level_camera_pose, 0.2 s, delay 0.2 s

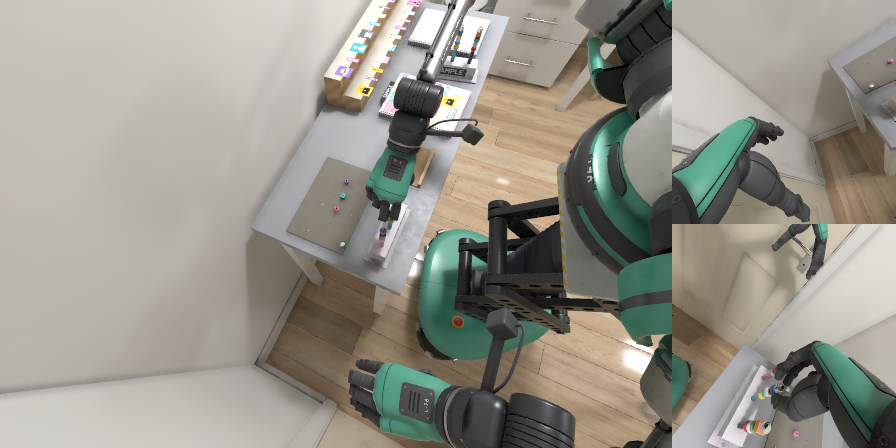R 66 574 280, 0 100 0, -42 0 -91, 17, tips 15 31 125, 24 63 125, 6 63 125, -10 40 64, -21 39 59. L 43 521 -38, 0 100 0, 98 0 -22, 96, tips 15 12 123, 21 -106 124, 4 -106 125, -13 -107 122, -28 -104 102. Base. Camera 1537, -9 92 39, 100 10 0
R516643320500600500458500409017t500500500i500500500m500500500r500500500l500500500 L511630241500600500598500478096t500500500i500500500m500500500r500500500l500500500 B500500500

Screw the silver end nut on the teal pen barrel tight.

R516643320500600500533500405017r500500502
